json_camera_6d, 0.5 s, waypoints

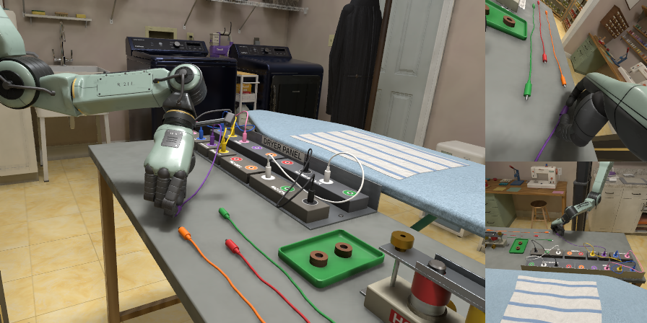R -135 97 719, -13 94 31, -9 30 -95, 9, tips 22 36 128, 24 76 129, 8 52 88, -13 48 78. Base. Camera 329, 6 -95 -31
{"arm": {"position": [-0.135, 0.097, 0.719], "rotation": [0.988, 0.148, -0.048, -0.091, 0.302, -0.949], "gripper": 0.009, "thumb": [0.022, 0.036, 0.128], "index": [0.024, 0.076, 0.129], "middle": [0.008, 0.052, 0.088], "ring": [-0.013, 0.048, 0.078]}, "base": [0.000, 0.000, 0.000]}

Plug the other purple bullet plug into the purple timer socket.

{"arm": {"position": [-0.135, 0.098, 0.719], "rotation": [0.988, 0.148, -0.048, -0.091, 0.302, -0.949], "gripper": 0.000, "thumb": [0.023, 0.041, 0.127], "index": [0.025, 0.071, 0.128], "middle": [0.008, 0.052, 0.080], "ring": [-0.013, 0.049, 0.072]}, "base": [0.000, 0.000, 0.000]}
